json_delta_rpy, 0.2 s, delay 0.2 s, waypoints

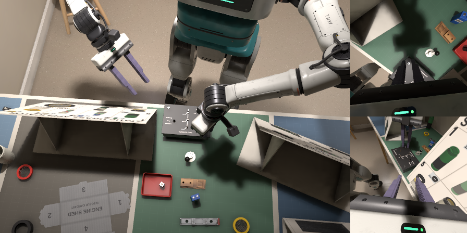R 378 -178 125, 26 65 -72, 93 -38 0, 50. L 442 82 61, 0 0 -100, 90 -44 0, 20. Base. Camera 785 84 1023, -35 -12 -93, -31 95 0

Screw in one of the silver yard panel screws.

{"right": {"position": {"x": -0.6, "y": 0.2, "z": -0.3}, "rotation": {"roll": 0.0, "pitch": 0.2, "yaw": -0.3}}, "left": {"position": {"x": 0.0, "y": -0.6, "z": -0.3}, "rotation": {"roll": 0.1, "pitch": 0.0, "yaw": 27.3}}}
